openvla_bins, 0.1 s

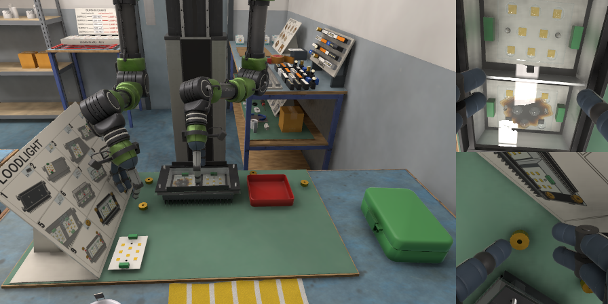R -274 105 818, -1 87 50, -74 -35 58, 35, tips 0 -27 145, 12 25 147, -12 25 146. L -90 55 894, -1 87 50, 5 50 -87, 79, tips 0 49 146, 12 -48 147, -12 -48 147. Base. Camera 1347, 1 -87 -50

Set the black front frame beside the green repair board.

128 128 128 128 128 128 71 128 128 128 128 128 128 128 128 128 129 129 128 128 128 128 160 128 128 128 128 128 128 128 128 128 128 128 128
